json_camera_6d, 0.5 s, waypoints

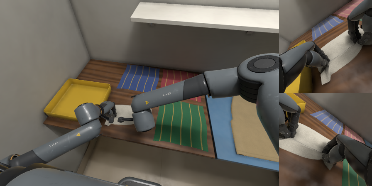R -4 141 676, -11 63 77, 17 -75 64, 0, tips 18 43 121, 24 57 125, 6 54 122, -14 43 56. L -143 125 687, 13 65 75, -17 76 -62, 0, tips 16 -45 124, 24 -52 125, 6 -49 123, -13 -40 61. Base. Head 11 50. Camera 627, 0 -64 -77
{"right": {"position": [-0.004, 0.141, 0.676], "rotation": [-0.979, -0.204, 0.027, 0.174, -0.750, 0.638], "gripper": 0.000, "thumb": [0.018, 0.043, 0.121], "index": [0.024, 0.057, 0.125], "middle": [0.006, 0.054, 0.122], "ring": [-0.014, 0.043, 0.056]}, "left": {"position": [-0.143, 0.125, 0.687], "rotation": [0.976, 0.053, -0.209, -0.175, 0.762, -0.624], "gripper": 0.000, "thumb": [0.016, -0.045, 0.124], "index": [0.024, -0.052, 0.125], "middle": [0.006, -0.049, 0.123], "ring": [-0.013, -0.040, 0.061]}, "base": [0.000, 0.000, 0.000], "head": [0.199, 0.881]}

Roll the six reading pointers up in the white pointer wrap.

{"right": {"position": [-0.003, 0.142, 0.677], "rotation": [-0.978, -0.205, 0.028, 0.175, -0.750, 0.638], "gripper": 0.000, "thumb": [0.020, 0.061, 0.113], "index": [0.023, 0.043, 0.119], "middle": [0.006, 0.047, 0.119], "ring": [-0.013, 0.042, 0.057]}, "left": {"position": [-0.146, 0.119, 0.673], "rotation": [0.932, 0.201, -0.300, -0.347, 0.728, -0.591], "gripper": 0.004, "thumb": [0.017, -0.030, 0.124], "index": [0.025, -0.066, 0.125], "middle": [0.006, -0.067, 0.125], "ring": [-0.013, -0.040, 0.064]}, "base": [0.000, 0.000, 0.000], "head": [0.200, 0.881]}
